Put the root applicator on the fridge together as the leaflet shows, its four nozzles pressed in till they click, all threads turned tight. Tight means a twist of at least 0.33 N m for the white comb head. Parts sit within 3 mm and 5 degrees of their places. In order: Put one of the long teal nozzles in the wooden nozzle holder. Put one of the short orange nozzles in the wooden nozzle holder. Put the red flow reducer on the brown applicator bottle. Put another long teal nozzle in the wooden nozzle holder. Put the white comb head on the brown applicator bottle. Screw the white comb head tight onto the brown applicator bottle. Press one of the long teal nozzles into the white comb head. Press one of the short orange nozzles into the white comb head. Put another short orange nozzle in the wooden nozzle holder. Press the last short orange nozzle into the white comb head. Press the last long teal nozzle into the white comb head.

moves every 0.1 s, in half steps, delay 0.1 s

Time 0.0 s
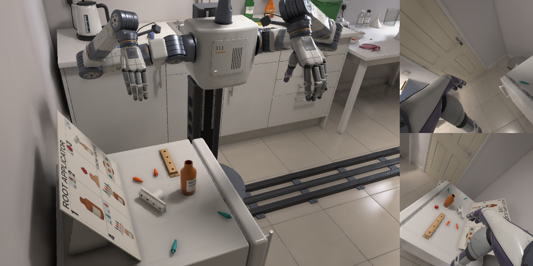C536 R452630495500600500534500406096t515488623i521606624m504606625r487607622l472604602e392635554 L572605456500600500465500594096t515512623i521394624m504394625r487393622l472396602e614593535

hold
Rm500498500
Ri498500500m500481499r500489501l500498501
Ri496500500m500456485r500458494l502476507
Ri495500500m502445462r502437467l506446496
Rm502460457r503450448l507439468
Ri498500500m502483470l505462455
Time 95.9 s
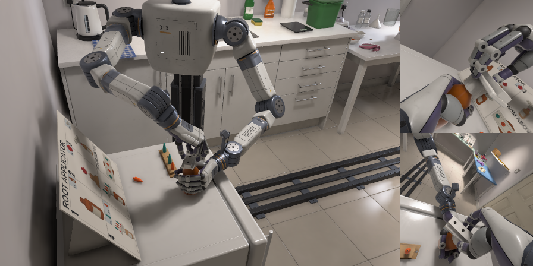C536 R497662445499600500600501495031t516523625i523571626m505568625r490540560l479539555e416616501 L486682444401508491491503600002t516469622i522444623m505459616r487450620l472437608e577672540

R498500500500582500500
R498500498500588500500t507545480r500501498l500501498e456464504
R500500498500586500500
R500500498500582498500t514545480i497480492m499476489
R500500498500572500500t518545480i497481493r499501499l500501499 L502508502500498500500
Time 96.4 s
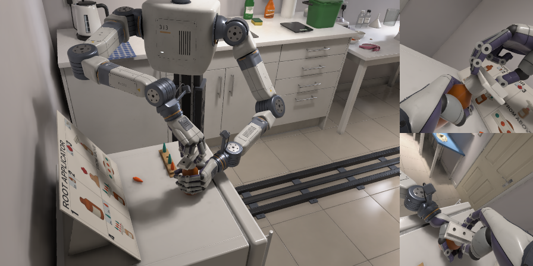C536 R497662446500600500573500432029t503524623i524566625m507571626r490541558l479540552e406609502 L486682444401508492492503600002t516469622i522443624m505459616r487450620l472437608e577671539

R498500496500560500500
R498500496500548502500t523544480m498474489r500501499l500501499e518484494
R498500498502540502500t524545480r500501499l500501499 Li498514496m500501500
R500500498502532502500t525545479m498474488
R500500498502524500500
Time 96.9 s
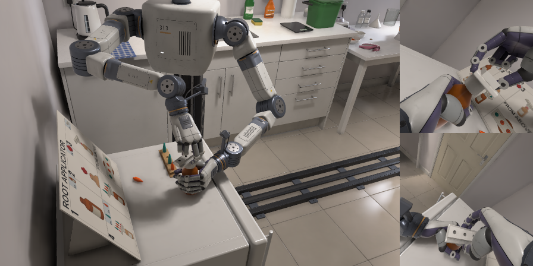C536 R497662445501600500543499410030t505524624i524567625m508571626r490542556l478542551e409607501 L486681444401509493493503600001t515466621i521443624m505459617r487450620l472438608e578672539

R498500498500514502500t523545479i496480493r500501500 Lt501474490i499515494m500502498
hold
Rt524545478m494473487
R500500500502504500500 Li500512496
hold
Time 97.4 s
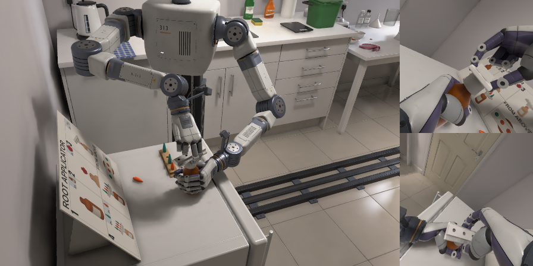C536 R497662445500600499539499408031t507523624i523567625m502571626r490543556l478542551e410606501 L485682444401509493493503600000t515466621i520445623m505458616r487451620l472438608e578672539

Ri498481493m503475489 Lt503473490m500497504r501503499l502502500
Rt521545481i498483494m504477490
R498500500502496502500t511521496i499492498m501490497
R498500500502484502500t498499500i499500500m496500500 L504508498
R498500500502474502500t498497500i499502500m496502500
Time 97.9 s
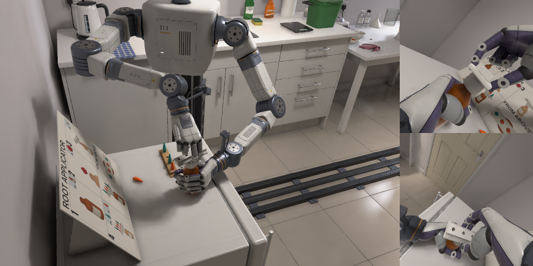C536 R497661445500600500545500410033t507522624i524568625m504572626r490543556l478542551e409607501 L486682444401509493493503600000t516465621i521445623m505456620r488452620l473438608e578672539

R498500500500470500500t499495500i499503500m498504500
R498500500500476500500t503487499i499511500m499511499r500498502l500499501
Rt506491500i499512500m501512499r500499504l501498505
Rt506497500i500511499m504506499r500499503l500499504 Lt501474490i500511497r500501500l501501500
Rt505502501i501501500m504497500r500499506l500499503
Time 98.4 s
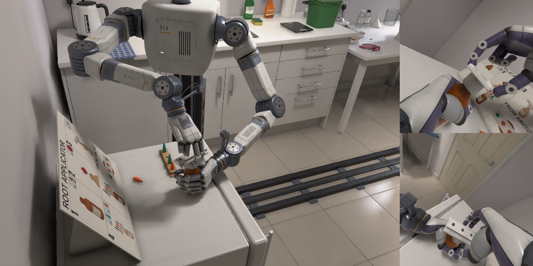C536 R496661445500600500558500418057t512511624i523582625m503584625r490541560l478540554e407607502 L486682444401509491491503600000t517465621i521444623m505456620r488452620l473439608e578672539

R502492498r500499505l501498503e504488498
R502480498t502502500r500499505l501498503 Lt500474490r500500499
R502464498500498500500i500498500m501499500
R500458500l500500502
R500464498 Lr500502499
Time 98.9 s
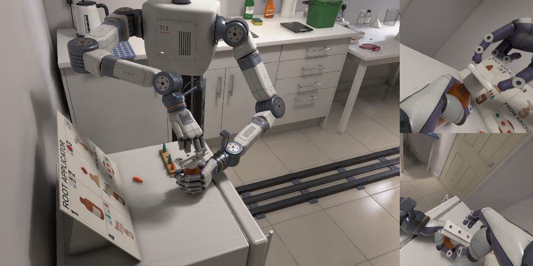C536 R496655445500600500558500419050t515514624i524579625m506579625r490540565l479538558e407603501 L486682444401508491491503600001t517465621i522443624m505456620r488451619l474438608e578672540

Rl500501501
Rl500501501
hold
hold
R500488500500496500500t500508500i500492500m500492500 L502506500500500502500
R500474500500490500500t500503500i500499500m500499500 L502506500498500502500
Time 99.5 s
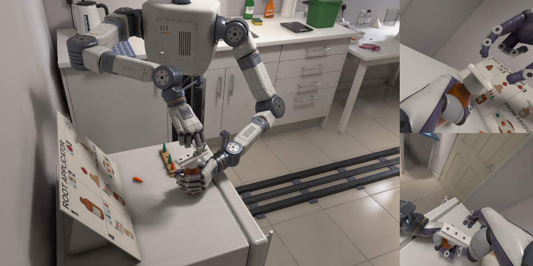C536 R496652446500600500559500419046t515516624i524577625m506578625r490540566l479539560e407602501 L486682444401508491491503600001t517465621i522443624m505456620r488452619l473438608e577672540

R498452500500480500500t501510499i499496499m500496499r500500499l500500499 L504506500498500504500
R495446507500472500500t500504500i500495500m500495500r500500501l501500500 L504506500498500504500
R486458519500466500500i500496500m500495500 Li498513495r500500501l500501500
R477488534502464500500t500502501i500496501m500496501r500500501e461500512
R468524549502462500500t500502500i500499500m500499500
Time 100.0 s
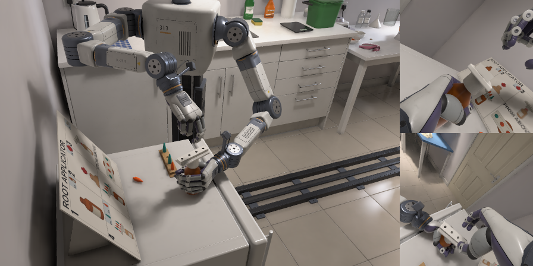C536 R494643449500600500576500435033t515523624i524571625m506571625r490540566l479539560e402599503 L487682444401506491491504600000t516465621i521444623m505456620r488451620l473438608e575674542

R461550560502460500500t501511498i500494499m500495499r500500498l500500498 L500508500
R456564566500460500500t500504499i500497499m500497499r500500499l499500500
R454568568500462500500t500509498i500495499m500495499r500501498l500500498
R456568568502462500500t499495501i500501501m500501501r500500501l500500501
R458570566502462500500i500502501
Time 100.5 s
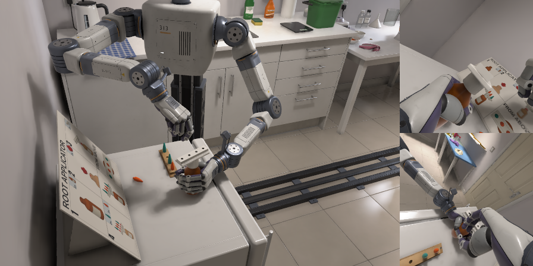C536 R484657466500600500593500464019t515532623i524566625m506566625r490540565l479539558e387610509 L486682444401506491491505599000t516465621i521445623m505456620r488451620l473438608e575674542

R465574557502460500500e464542527
R472578547500462500500 Le498498500
R482584528500464500500
R489588515502468500500
R496582504502474502500
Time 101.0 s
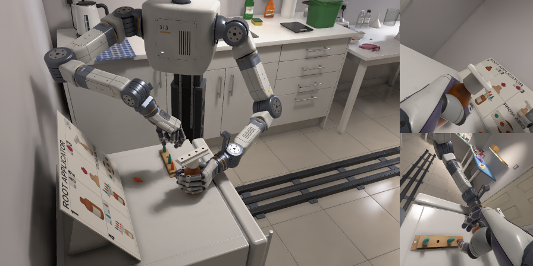C536 R477677476500600500600500495028t515525624i524568626m506568626r490540566l479539559e383622515 L487682444401506491491505599000t516465621i521445623m505456620r488451620l473438608e575674542

R500568500500484502500
R500556498500492500500
R500544498
R500534498
R500526498
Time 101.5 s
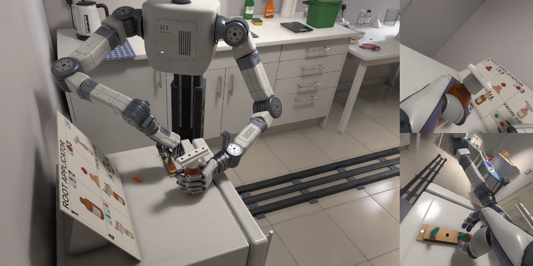C536 R477690476500600500600500503028t515525624i524568626m506568626r490540566l479539559e385630516 L486682444401506491491505599000t516465621i521445623m505456620r488451620l473438608e575674542

R500516498
hold
hold
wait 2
Rt500505500i500494500m500494500
R498502500
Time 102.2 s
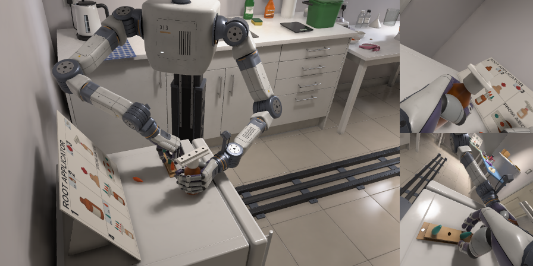C536 R477692476500600500600500503026t515526624i524567626m506567626r490540566l479539559e386631516 L487682444401506491491505599000t516465621i521445623m505456620r488451620l473438608e575674542

Rt500505500i500494500m500494500
Rt500504500i500494500m500494500
R500500498t500504500i500494500m500494500
Rt500504500i500494499m500494499
Rt500504500i500494499m500494499 Lt499475490l500502500
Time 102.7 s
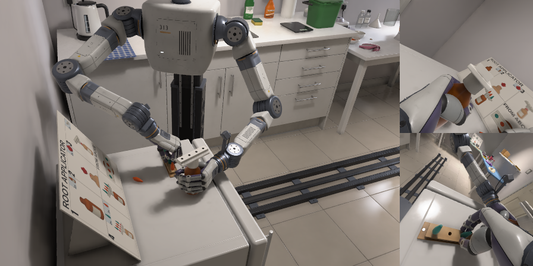C536 R477692477500600500600500503009t515533624i524557626m506557626r490540566l479539559e385631516 L487682444401506491491505599000t516465621i521445623m505456620r488451620l473438608e575674542

Rt500499500i500495500m500499500
Rt500502499i500499500m500499499
Rt501510497i499498499m499496498r500500499l500500499
Rt502518494i498495497m499492496r500500497l500500497
Rl501500497
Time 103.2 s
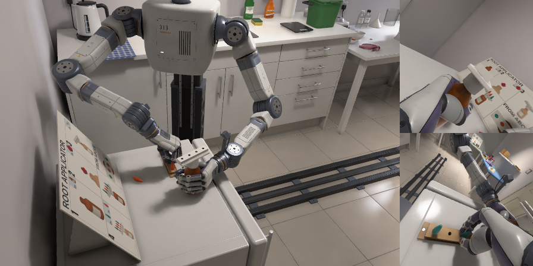C536 R477692477500600500600500502006t515535624i524555625m506556625r490540565l479539558e385631516 L486682444401506491491505599000t516465621i520445623m505456620r488451620l472438608e575674542

R500498498t501514495i499493497r500500497
R502492498t501513496r500500497l501501498
R504480496l500500498e501482492
R507470493m500492496r500500497l500500498
R515452487r500500497l500500498
